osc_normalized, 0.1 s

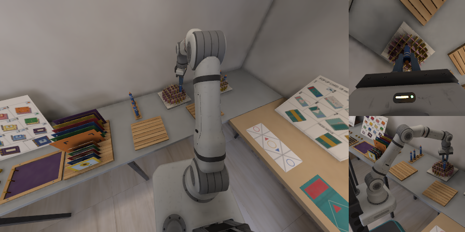R 673 -47 966, 0 0 -100, -88 48 0, 19. Camera -3 136 1482, 60 -12 -79, -19 -98 0

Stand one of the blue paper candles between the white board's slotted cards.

[-0.003, 0.005, -0.074, 0.000, 0.000, 0.000, 1.00]
